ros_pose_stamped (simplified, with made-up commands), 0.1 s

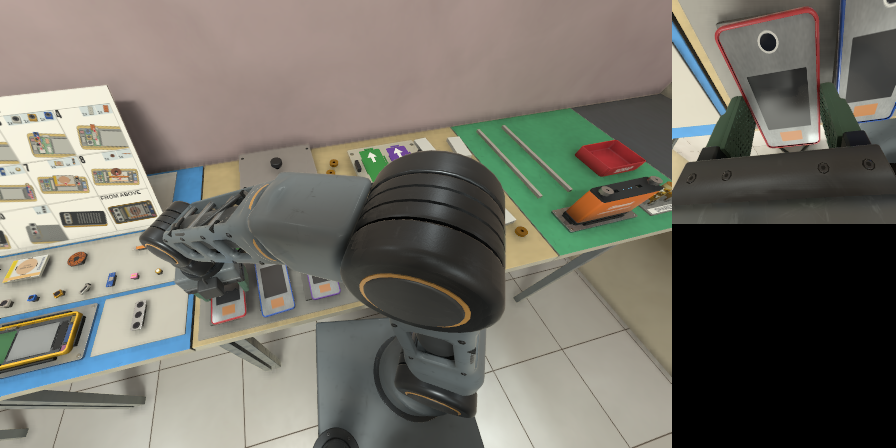R 230 368 53, 0 0 -100, 21 -98 0, 64. Base. Head -4 54. Camera 12 162 548, 58 -4 -81, -7 -100 0
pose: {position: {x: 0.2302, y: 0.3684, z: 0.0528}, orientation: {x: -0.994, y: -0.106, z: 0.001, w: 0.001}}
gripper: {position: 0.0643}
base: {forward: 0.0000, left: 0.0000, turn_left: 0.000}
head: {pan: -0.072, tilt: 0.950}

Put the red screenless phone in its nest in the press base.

pose: {position: {x: 0.2419, y: 0.3216, z: 0.0697}, orientation: {x: -0.994, y: -0.105, z: 0.001, w: -0.001}}
gripper: {position: 0.0580}
